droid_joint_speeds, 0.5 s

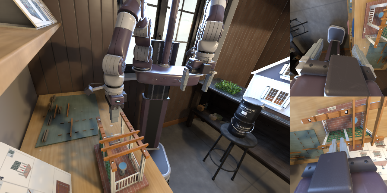R joints 21 30 24 90 0 37 -131, 451 -340 1105, 0 0 -100, 94 34 0, 12. L joints -28 17 13 94 0 56 28, 414 0 1243, 0 0 -100, 0 -100 0, 94. Torso joints 897. Base. Camera 900 -308 1448, -87 17 -46, 14 98 11

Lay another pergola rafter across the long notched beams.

[0.31, -0.10, 0.05, 0.12, 0.01, -0.07, 0.14, 0.70, 0.00, 0.00, 0.00, 0.00, 0.00, 0.00, 0.00, 0.00, 0.000, 0.000, 0.000, 0.000]
